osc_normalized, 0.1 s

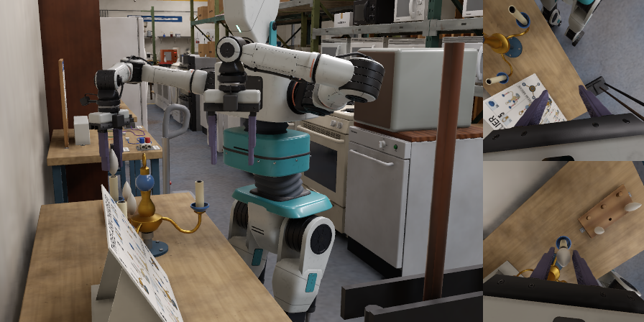R 460 -237 237, 0 0 -100, -93 -38 0, 46. L 380 260 328, 0 0 -100, -71 71 0, 78. Base. Camera 1129 1210 597, -62 -76 -22, -77 63 0

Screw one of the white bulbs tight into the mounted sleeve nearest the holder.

[0.002, -0.004, 0.001, 0.000, 0.000, 0.332, 0.28, 0.000, 0.000, 0.000, 0.000, 0.000, 0.000, -0.22, 0.000, 0.000, 0.000]
